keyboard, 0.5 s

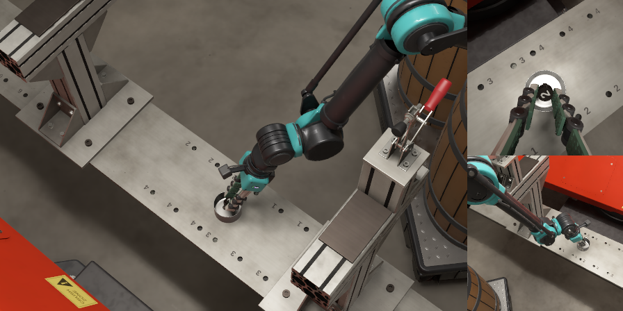R -68 1749 791, -41 91 -10, -8 8 99, 23. Camera 1825, -3 89 46, 100 4 0

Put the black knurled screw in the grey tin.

> a5 f10 s1 x23
